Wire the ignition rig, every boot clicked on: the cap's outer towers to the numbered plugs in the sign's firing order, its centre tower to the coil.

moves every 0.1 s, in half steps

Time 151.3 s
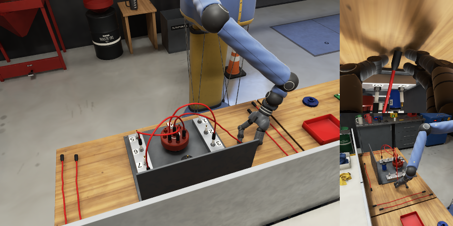C542 R581743458453582468547493412030t500473677i515525678m485526678e543608522

Rt500506500i500495500
Rt500506500i500495500m500494500
Rt500506500i500494500m500494500
Rt500506500i500494500m500494500
Rt500506500i500494500m500494500
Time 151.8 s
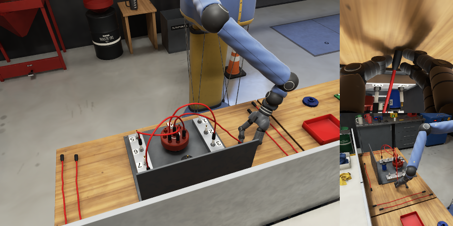C542 R581743458453582468547493412015t500482677i515521679m485518678e543608522

R500500504t500506500i500493500m500494500
Rt500502499i500497499m500498499
Rt500515493i500487495m500489495
Rt500528484i500477489m500478489
Rt500536477i500470485m500471485
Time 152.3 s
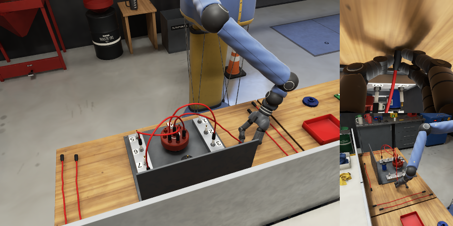C542 R581743458453582468547493412009t500485676i515518678m485515678e543608522

Rt500535479i500471486
Rt500534480i500472487
hold
hold
hold
R500498504
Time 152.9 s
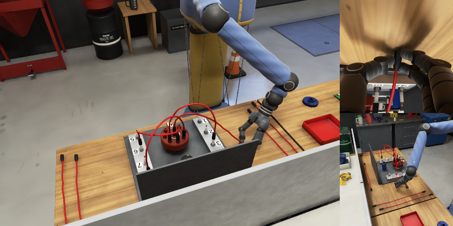C542 R581743458453582468547493412007t500486676i515517677m485515678e543608522

R500494504
R502486504
R500468500500502502500t500532482i500475489m500473487
R496450496500506502500t500527486i500479492m500477489e506478500
R488428492500510502500t500524488i500482493m500479491e504464498
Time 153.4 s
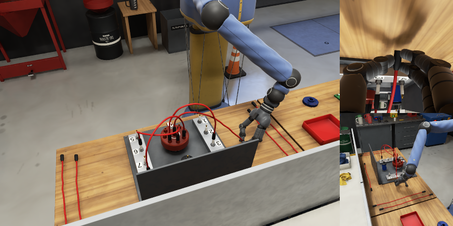C542 R580737457452582469545493411007t500486676i515516677m485515678e542604522

R480408487500514504500e510442502
R473392481500520504500t500526486i500481492m500478490e520432503
R467382475498524506500t500530484i500478491m500475488e526426507
R461384471498522506500t500533481i500475489m500472486e530422511
R455390465500516508500t500534480i500474488m500471485e534428513
